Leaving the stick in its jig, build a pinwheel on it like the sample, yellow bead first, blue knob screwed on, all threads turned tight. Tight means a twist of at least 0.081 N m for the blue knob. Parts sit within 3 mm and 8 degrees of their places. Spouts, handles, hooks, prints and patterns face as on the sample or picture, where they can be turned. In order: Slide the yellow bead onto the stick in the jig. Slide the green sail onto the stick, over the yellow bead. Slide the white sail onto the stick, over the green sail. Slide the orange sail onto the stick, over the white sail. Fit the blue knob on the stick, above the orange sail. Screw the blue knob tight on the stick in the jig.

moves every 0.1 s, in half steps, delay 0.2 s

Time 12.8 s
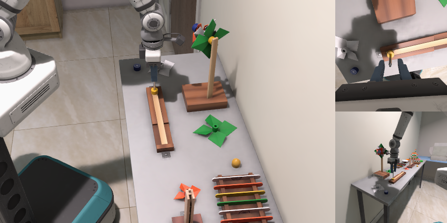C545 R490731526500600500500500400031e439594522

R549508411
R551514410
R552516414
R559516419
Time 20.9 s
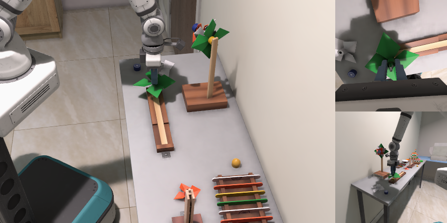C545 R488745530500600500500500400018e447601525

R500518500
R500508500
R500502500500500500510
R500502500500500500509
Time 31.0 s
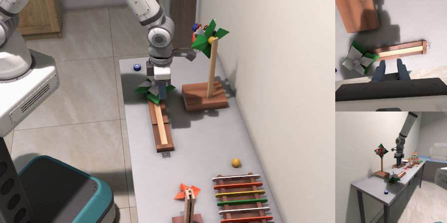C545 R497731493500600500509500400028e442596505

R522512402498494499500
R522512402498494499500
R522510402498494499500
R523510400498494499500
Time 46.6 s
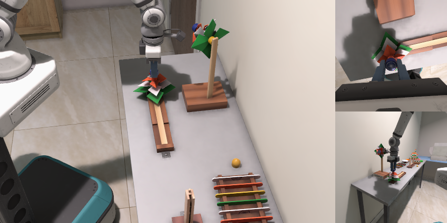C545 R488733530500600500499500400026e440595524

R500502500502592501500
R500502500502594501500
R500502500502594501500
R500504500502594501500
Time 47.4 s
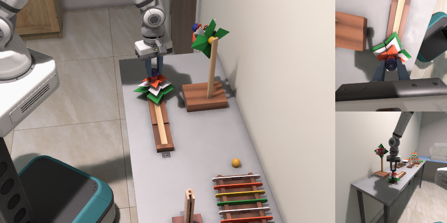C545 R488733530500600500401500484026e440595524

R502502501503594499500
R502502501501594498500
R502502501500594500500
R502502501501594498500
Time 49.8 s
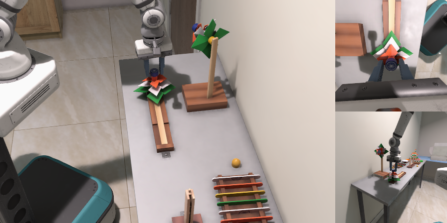C545 R488734530500600500414500449036e440595524

R500500500500392500500
R500500500498392499500
R500500500498390499500
R500498500498390499500
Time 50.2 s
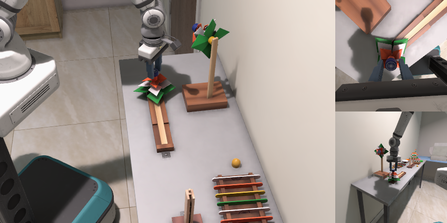C545 R488734530500600500468500405036e440595524

R498498499498392499500
R498500499500392500500
R500500500500392500500
R502500501498392499500
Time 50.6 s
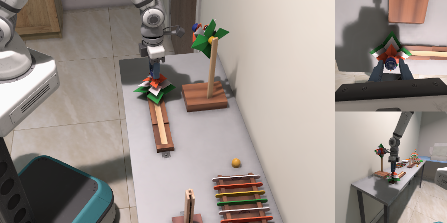C545 R488733530500600501555500416036e440595524

R500498500498390499500
R500498500498390499500
R500498500498392499500
R500500500500392500500
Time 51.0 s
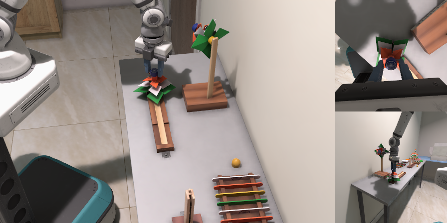C545 R488733530500600500598500483036e440595524

R500500500500392500500
R501500498498392499500
R500498500498392499500
R499498502500400500486
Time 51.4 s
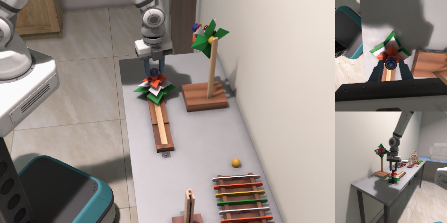C545 R488733530500600500586500550036e440595524

R500500500500436500500
R501500498500474500500
R500500500500492500500
hold
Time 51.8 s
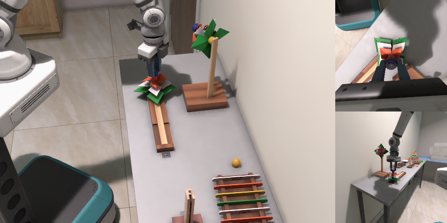C545 R488733530500600500552500585027e440595524

hold
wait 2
R500500500500546500500
R500500500500590500500
R500500500500608500500
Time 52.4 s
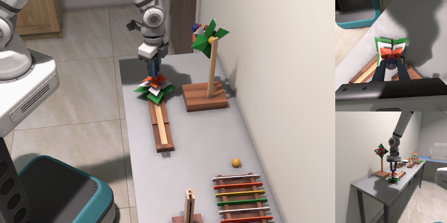C545 R488733530500600500554500584026e440595524

R500500500502608501500
R500500500502608501500
R500500500500608500500
R500500500500610500500
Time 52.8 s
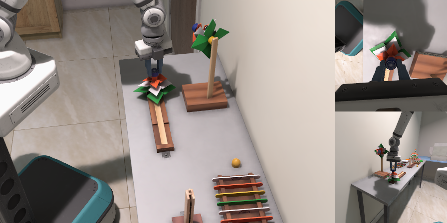C545 R488733530500600500599500510026e440595524

R500500500503610499500
R500500500503608499500
R500500500502608501500
R502500501502610501500
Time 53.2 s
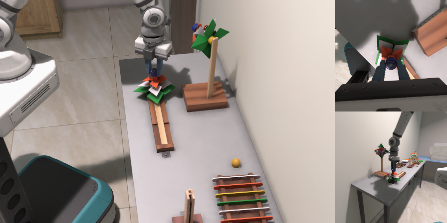C545 R488733530500600500582500443026e440595524

R502502501502610501500
R500502500503608499500
R500502500503608499500
R500502500503610499500
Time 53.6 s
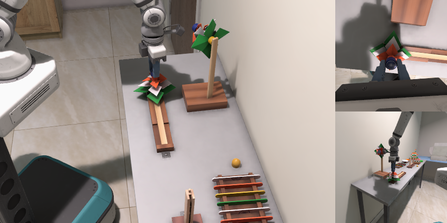C545 R488733530499600499515499401026e440595524

R502502501503610499500
R502502501503608499500
R502502501503608499500
R503502499503608499500
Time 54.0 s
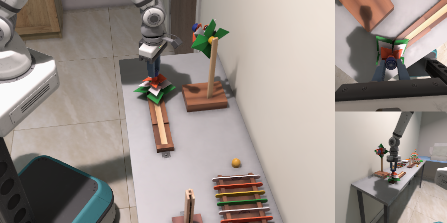C545 R488733530500600499439499421026e440595524

R503502499503610499500
R501502498503610499500
R501502498501608498500
R501502498501608498500
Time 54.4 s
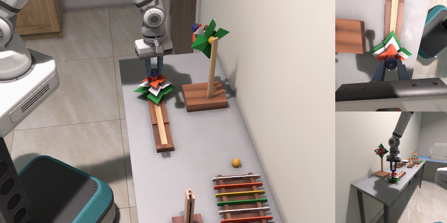C545 R488733530499600500401499490026e440595524

R502502501501610498500
R500502500500610500500
R500502500500602500510
R500502500501568498509
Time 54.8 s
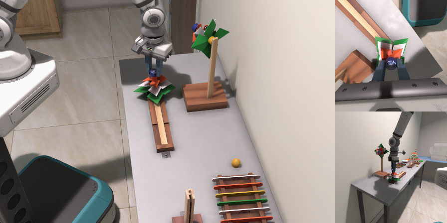C545 R488733530499600500424500565026e440595524

R500502500501530498500
R500500500500508500500
hold
hold
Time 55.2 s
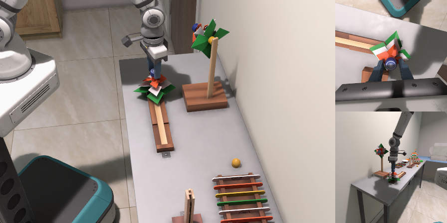C545 R488734530500600500457500590035e440595524

hold
hold
R500500500500456500500
R500500500498410499500
R500500500498392499500
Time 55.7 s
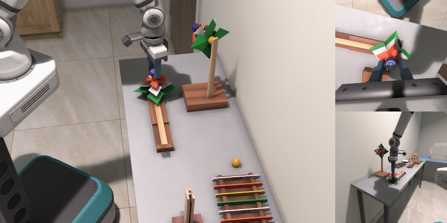C545 R488734530500600500438500579035e440595524

R500498500500392500500
R500498500500392500500
R501500498500392500500
R500500500500392500500
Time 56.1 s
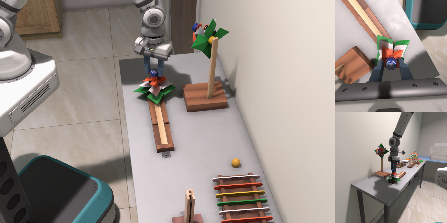C545 R488733530500600500402500520035e440595524

R500500500500392500500
R500500500498392499500
R500500500498392499500
R500500500500390500500
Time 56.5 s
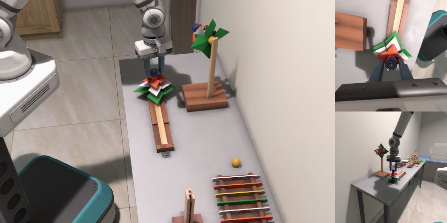C545 R488733530500600500424500435035e440595524

R500500500500390500500
R500500500500392500500
R498500499498392499500
R500500500498392499500
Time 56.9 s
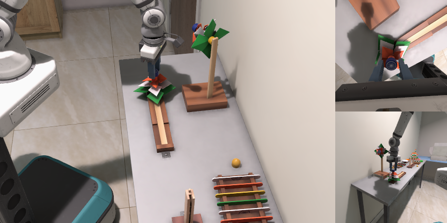C545 R488734530500600500495500400035e440595524

R500498500500392500500
R500500500500392500500
R500500500498392499500
R500500500498390499500
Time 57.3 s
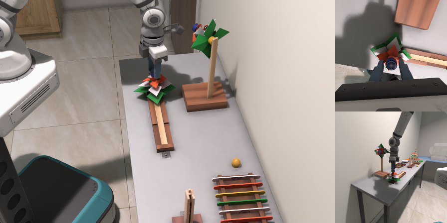C545 R488733530500600500561500421035e440595524

R500500500500390500500
R500500500500392500500
R500500500498392499500
R500498500498392499500
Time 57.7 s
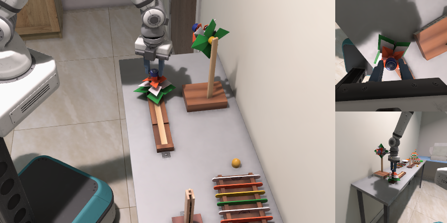C545 R488734530500600500600500499035e440595524

R500498500500392500500
R501500498500392500500
R500500500500398500487
R500500500500432500500
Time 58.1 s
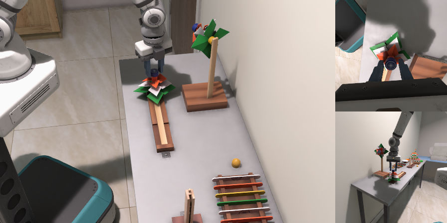C545 R488733530500600500577500564035e440595524

R500500500501470498500
hold
R498500499500498500500
hold
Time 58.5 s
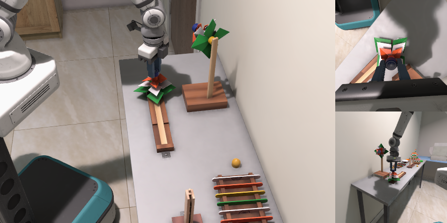C545 R488733530500600500552500585027e440595524

hold
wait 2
R500500500500546500500
R500500500500590500500
R500500500499608502500
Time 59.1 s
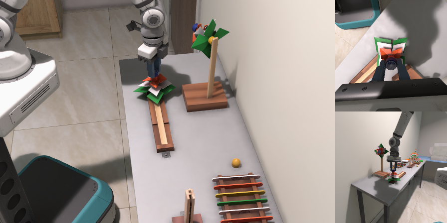C545 R488734530500600500563500578027e440595524

R500500500501608503500
R500500500502608501500
R500500500502608501500
R500500500502610501500
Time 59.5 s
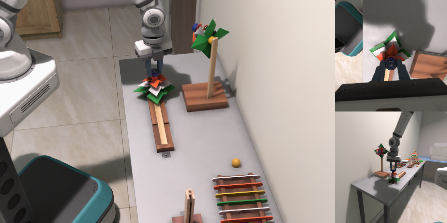C545 R488734530500600500600500509027e440595524

R500500500502610501500
R500500500502608501500
R500500500502608501500
R500500500502610501500
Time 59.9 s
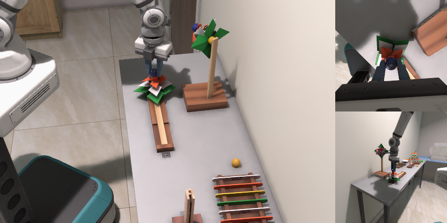C545 R488734530500600499575500434027e440595524

R500500500503610499500
R500500500503608499500
R500500500503608499500
R502500501503608499500
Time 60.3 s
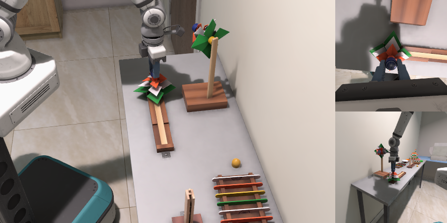C545 R488734530500600499514499401027e440595524

R502500501503610499500
R502500501503610499500
R502500501503608499500
R502500501503608499500
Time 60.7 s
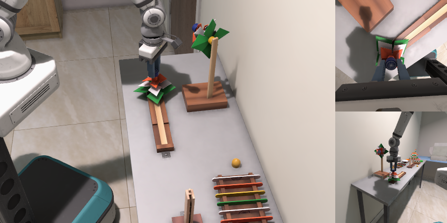C545 R488734530499600499438499422027e440595524

R502500501503608499500
R502500501503608497500
R502500501501610496500
R502500501501610498500
